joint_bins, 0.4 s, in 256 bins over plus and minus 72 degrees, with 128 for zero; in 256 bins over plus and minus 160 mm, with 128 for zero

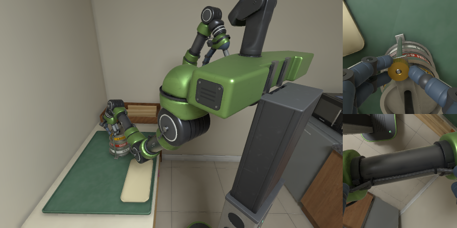R joints -5 80 126 -4 114 2, 276 -197 1513, 0 0 -100, 100 0 0, 126, tips 0 -75 146, 12 74 147, -12 74 147. L joints -3 36 80 -17 -79 -156, 721 217 1043, -1 0 -100, 92 40 -1, 18, tips 0 19 145, 12 -17 146, -12 -17 146. Torso joints 699. Base. Camera -204 534 1697, 65 -59 -48, -66 -75 3

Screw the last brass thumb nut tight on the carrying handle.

128 128 128 128 128 128 255 128 128 128 128 128 128 128 128 128 129 128 128 131 129 124 8 128 128 128 128 128 128 128 128 128 128 128 128 128
